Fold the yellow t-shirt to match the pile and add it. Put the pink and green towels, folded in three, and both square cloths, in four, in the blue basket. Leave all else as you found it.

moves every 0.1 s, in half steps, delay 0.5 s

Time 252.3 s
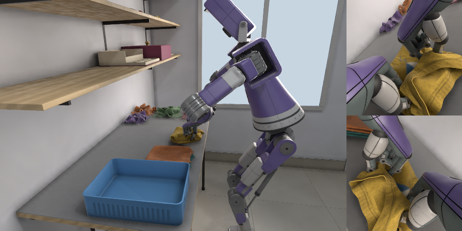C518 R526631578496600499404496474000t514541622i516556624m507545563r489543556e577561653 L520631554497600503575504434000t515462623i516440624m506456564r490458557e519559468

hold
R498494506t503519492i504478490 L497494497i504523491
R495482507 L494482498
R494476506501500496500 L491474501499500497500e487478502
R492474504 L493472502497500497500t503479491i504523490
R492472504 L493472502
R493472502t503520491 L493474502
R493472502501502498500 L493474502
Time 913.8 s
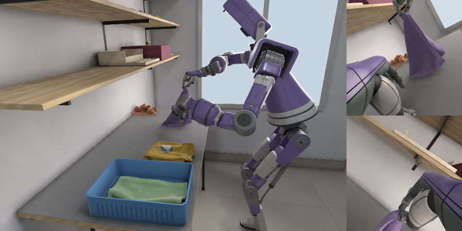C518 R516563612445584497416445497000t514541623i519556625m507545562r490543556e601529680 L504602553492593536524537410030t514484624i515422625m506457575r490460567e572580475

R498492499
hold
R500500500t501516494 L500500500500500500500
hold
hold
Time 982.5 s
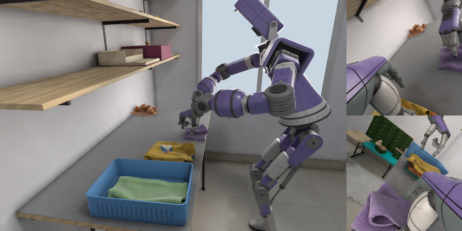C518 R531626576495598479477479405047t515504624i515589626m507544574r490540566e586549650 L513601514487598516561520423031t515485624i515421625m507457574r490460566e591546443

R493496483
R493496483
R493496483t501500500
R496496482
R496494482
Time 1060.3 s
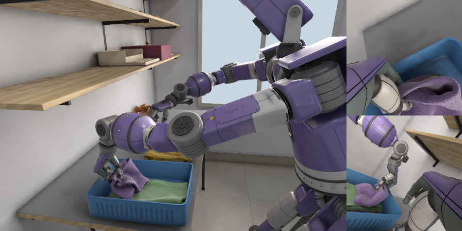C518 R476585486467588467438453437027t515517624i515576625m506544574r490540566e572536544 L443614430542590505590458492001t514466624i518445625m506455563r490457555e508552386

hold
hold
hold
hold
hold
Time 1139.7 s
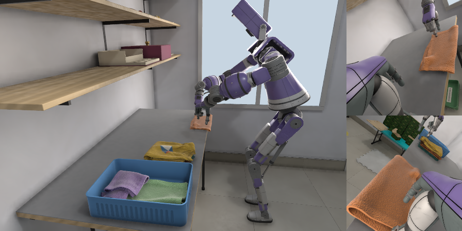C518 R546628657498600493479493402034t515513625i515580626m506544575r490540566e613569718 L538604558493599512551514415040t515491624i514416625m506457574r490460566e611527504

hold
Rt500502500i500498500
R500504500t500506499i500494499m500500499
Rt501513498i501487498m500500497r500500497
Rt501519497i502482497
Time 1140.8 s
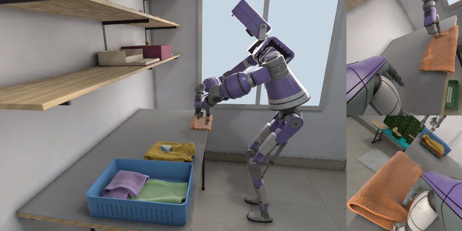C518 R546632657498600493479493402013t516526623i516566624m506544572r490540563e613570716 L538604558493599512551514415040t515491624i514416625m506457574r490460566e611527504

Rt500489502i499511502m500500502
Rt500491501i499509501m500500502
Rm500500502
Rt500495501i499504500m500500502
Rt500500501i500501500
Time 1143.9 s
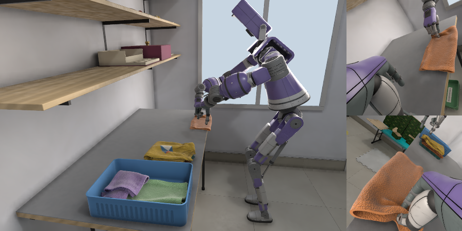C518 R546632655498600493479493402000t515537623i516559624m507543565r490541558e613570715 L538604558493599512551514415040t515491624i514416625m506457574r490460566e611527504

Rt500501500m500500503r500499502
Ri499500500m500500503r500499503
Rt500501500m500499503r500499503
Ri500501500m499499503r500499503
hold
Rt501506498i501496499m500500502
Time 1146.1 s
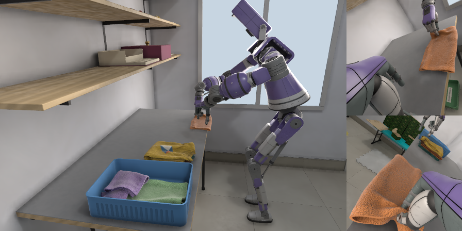C518 R546627655498600494479493402000t515537624i516557624m506545563r490543556e612568717 L538604558493599512551514415040t515491624i514416625m506457574r490460566e611527504

R498476482503500497500t502520493
R498484489503500499500
hold
hold
hold
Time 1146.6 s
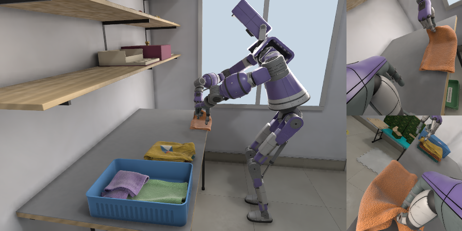C518 R545618650499600498479498402000t515537624i516557624m506545563r490543556e608565716 L538604558493599512551514415040t515491624i514416625m506457574r490460566e611527504

hold
hold
R498496489504500499500i503483493
R497490480509500499500
R494486470510500497500
R492486468510500497500
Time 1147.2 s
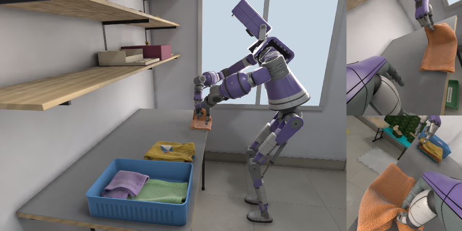C518 R544615648500600500479500402000t515538624i516557624m506545563r490543556e606564715 L538604558493599512551514415040t515491624i514416625m506457574r490460566e611527504

R493488466510500497500e470484477
R493486466509500499500
R493490466509500499500
R493494466510500497500
R492500468510500497500
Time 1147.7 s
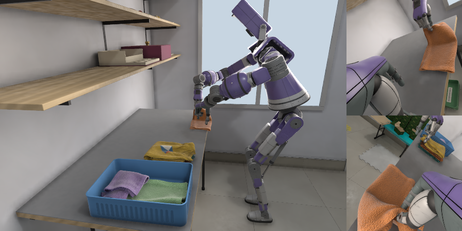C518 R543613643501600506479506402000t515538624i516557624m506545563r490543556e602563711 L538604558493599512551514415040t515491624i514416625m506457574r490460566e611527504

R492504468509500499500
R493510466509500499500
R493516466509500499500
R493516466509500499500
R494516468509500499500
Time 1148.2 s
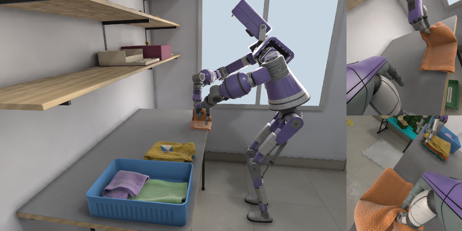C518 R542611634504599515479515403000t515538624i516557624m506545563r490543556e595560702 L538604558493599512551514415040t515491624i514416625m506457574r490460566e612527504

R494514475509500499500
R495512479509500499500
R498506489
Ri503484494
R500500500
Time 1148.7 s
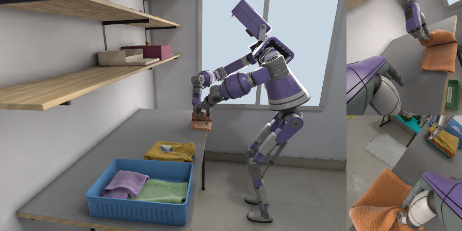C518 R540615626505597523479524405000t515537624i516557624m506545563r490543556e590559691 L538604558493599512551514415040t515491624i514416625m506457574r490460566e611527504

hold
R499500497t502521492
R497502490503500499500
R496506482
R494508475503500499500
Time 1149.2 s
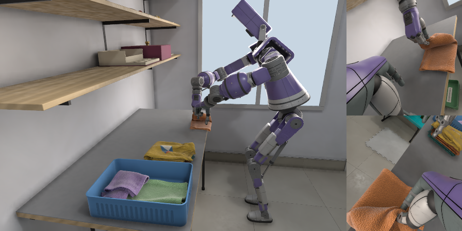C518 R539616623506596527479527406000t515537625i517556624m506545563r490543556e589559687 L538604558493599512551514415040t515491624i514416625m506457574r490460566e611527504

R493510472503500499500
R493510472503498499500e492488463
R495512477503498499500e492486469
R496514482e494490475
R499520485502500501500e497496480
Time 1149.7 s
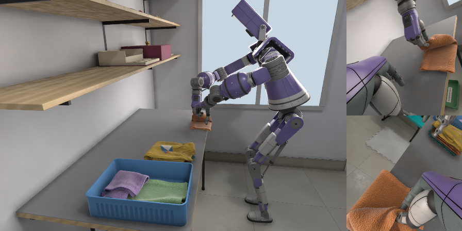C518 R539617620506596528479529407000t515537625i517556624m506545563r490543556e588558683 L538604558493599512551514415040t515491624i514416625m506457574r490460566e611527504

R498522487e498498482
R497526490i502484494e498500482
R496524492e499500485
R498518493e498498487
Ri503483493
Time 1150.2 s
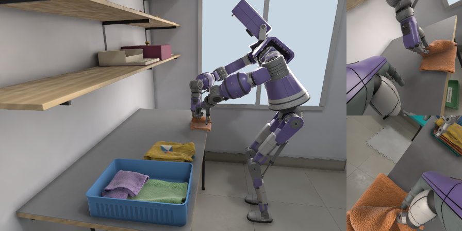C518 R537621614507595530480531407000t515537625i517556624m506545563r490543556e586556674 L538604558493599512551514415040t515491624i514416625m506457574r490460566e611527504

hold
hold
R499500497493500502500t502520492i503485494m500500501r500500501
R498498495484500503500t501511496i501493498m500498503r500498504
R499496496482502502500t500498499i499503500m500500506r500498508
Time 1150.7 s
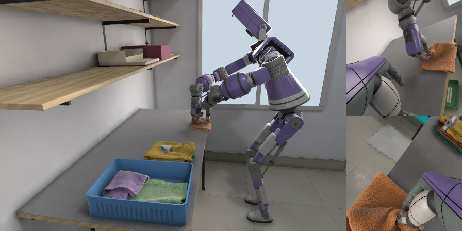C518 R537626612507595531480531407000t515537625i516556624m506545563r490543556e586556671 L538604558493599512551514415040t515491624i514416625m506457574r490460566e611527504

R500496494484502503500t500497500i499504501m500499507r500500507
R500496494483500505500t501491500i499510501r500499506
R498496493482500504500t500495500i499506501m500500502
R498496495482500504500t500492500i499508500m500500502
R498496495482500504500t500499500i500501500m500500502
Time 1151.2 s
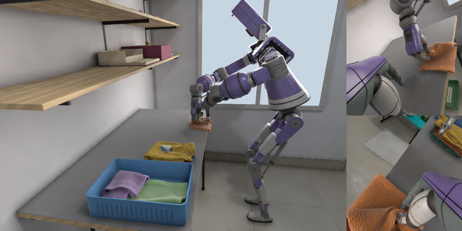C518 R537626611505597522480523405000t515536625i516557625m506543566r490541560e587557674 L538604558493599512551514415040t515491624i514416625m506457574r490460566e611527504

R499498496483500505500t500495500i500505500m500500502
R500496494483500505500t500499500i500501500m500500502
R500498494482500502500t500493500i500506500
R498496495482500502500t500499500i500501500
R498498495483500505500t500494500i500506500
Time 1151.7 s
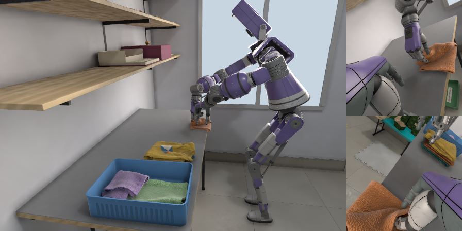C518 R536625608502600506479507402013t515527625i515567626m507543572r490540566e589561680 L538604558493599512551514415040t515491624i514416625m506457574r490460566e611527504

R498496495483500505500t500490500i500509500
R499496496t500487500i500513500
R498494493
R498492489
R498494489
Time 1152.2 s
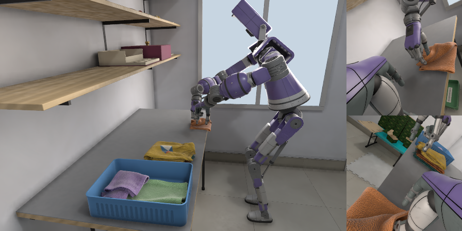C518 R536624606498600491479490403020t515522625i515572626m507543574r490540566e592566683 L538604558493599512551514415040t515491624i514416625m506457574r490460566e611527504

R498494487
R498496482
R498496476
R499496474
R498498476e493488485
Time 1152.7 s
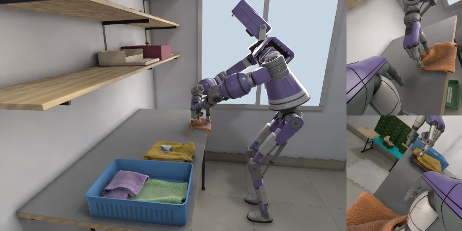C518 R535622604497599486479486403039t515510625i515584626m507543574r490540566e593566683 L538604558493599512551514415040t515491624i514416625m506457574r490460566e611527504

R500496483e490484492
R502484505503498499500e488478515
R506472525506496500500e489476532
R508466537509494499500e491474537
R508466537510492497500e492476533
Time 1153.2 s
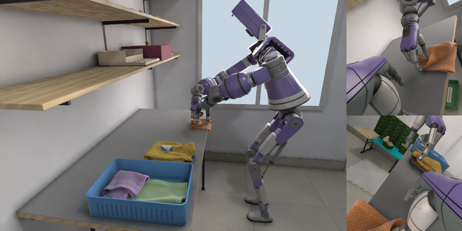C518 R535621598498599487479486403039t515510625i515584626m507543574r490540566e591565678 L538604558493599512551514415040t515491624i514416625m506457574r490460566e611527504

R506468536510494497500
R506468536510494497500
R508464537509494499500
R507466534509494499500
R505480521
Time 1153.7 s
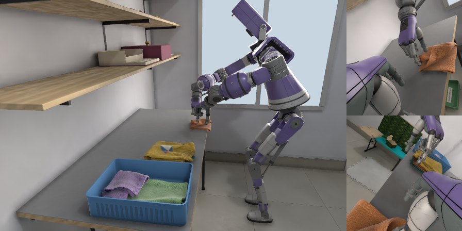C518 R536615604499600492483492402039t515510625i515584626m507543574r490540566e588558685 L538604559493599512551514415040t515491624i514416625m506457574r490460566e611527504

R502492507503498499500
hold
hold
R508506507489494500500t500498500i500502500
R518510515481488500500t500497500i500503500
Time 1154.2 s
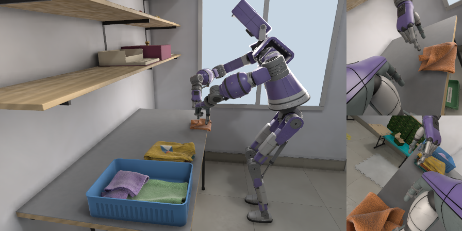C518 R538607613499600499487499401039t515510625i515584626m507543574r490540566e587553692 L538604558493599512551514415040t515491624i514416625m506457574r490460566e611527504

R526514522477486500500t500496500i500504500
R530514523477486500500t500496500
R530518523475486499500t500496500i500503500
R527518520475486499500t500496500i500504500
R521522518477486500500t500497500
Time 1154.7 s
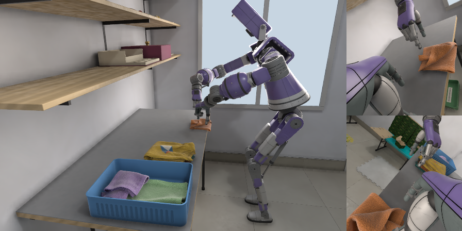C518 R540608614500600493492493401041t515508625i515586626m507543574r490540566e589556694 L538604558493599512551514415040t515491624i514416625m506457574r490460566e611527504

R514522514478486501500
R506524506487492500500
R502526501
R501528498
R501530498500500500500
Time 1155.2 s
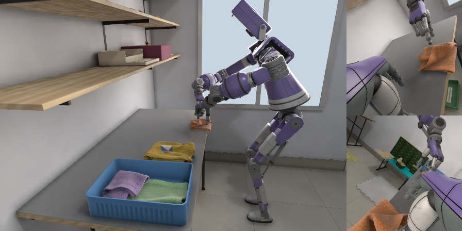C518 R547612619502596471505471404050t515503625i515592626m507543574r490540566e598566701 L538604558493599512551514415040t515491624i514416625m506457574r490460566e611527504

R500528500
R500522500e498502493
R499512496
R498504489
R498502482
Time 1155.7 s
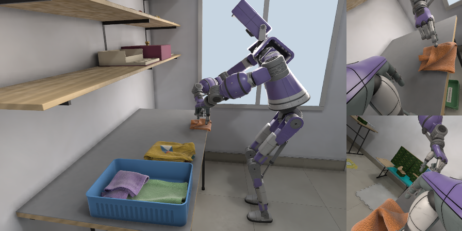C518 R548619619503594466508466406051t515502625i515592626m507543574r490540566e600570698 L538604558493599512551514415040t515491624i515416625m506457574r490460566e611527504

R497502480
R497500480
R497500480
R497502480
R497502480
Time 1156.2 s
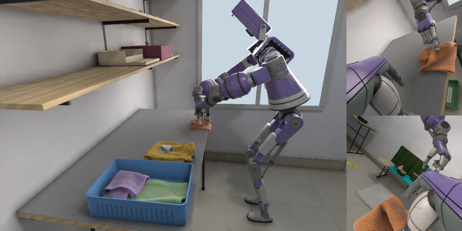C518 R548622617503594466508466406051t515502625i515592626m507543574r490540566e600570696 L538604558493599512551514415040t515491624i514416625m506457574r490460566e611527504

R497500478
R500500477
R501500475
R502502475
R502500475
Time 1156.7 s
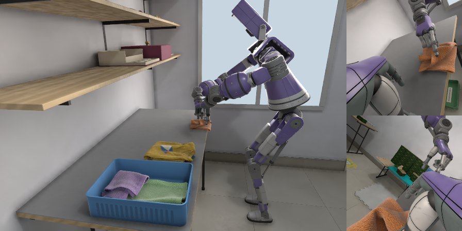C518 R547622612503594466508466406051t515502625i515592626m507543574r490540566e598571691 L538604558493599512551514415040t515491624i514416625m506457574r490460566e611527504

R502500475
R503500480
R502500484
R501500492
hold
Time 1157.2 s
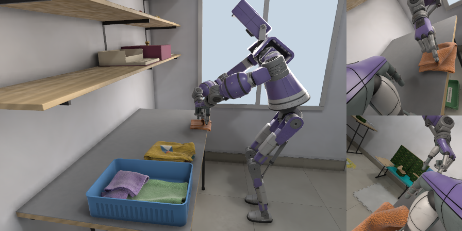C518 R547622605503594466508466406051t515502625i515592626m507543574r490540566e597571687 L538604558493599512551514415040t515491624i514416625m506457574r490460566e611527504

hold
hold
hold
R505500493500492500500
R510500489500486500500
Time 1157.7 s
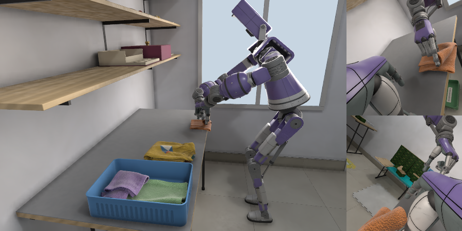C518 R547623602503594466508466406051t515502625i515592626m507543574r490540566e597571685 L538604558493599512551514415040t515491624i514416625m506457574r490460566e611527504

R514500486500484500500
R514500484500484500500
R514500484500484500500
R514498484500486500500
R514498484500490500500
R514500486e498496499
R513500488
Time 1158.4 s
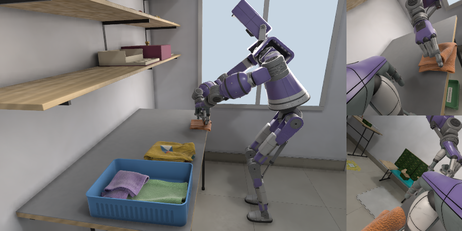C518 R550623600506594466517466408051t515502625i515592626m507543574r490540566e595570680 L538604558493599512551514415040t515491624i514416625m506457574r490460566e611527504

R510498489
R510496489
R509496493
R505488498
R504480501
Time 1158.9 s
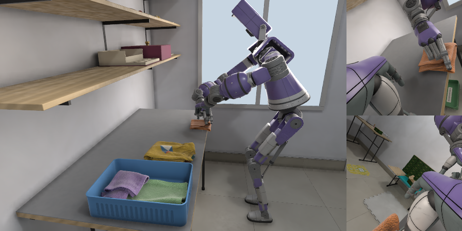C518 R554623596509594467525466409051t515502625i515592626m507543574r490540566e594569678 L538604558493599512551514415040t515491624i514416625m506457574r490460566e611527504

R501472504
R500472506502502501500t500501500i500499500
R496472516508510501500t500502500i500498500
R492474529515520501500t500508500i500492500m500500498r500500498
R485472548517524500500t500502500i500498500m500500501r500500501
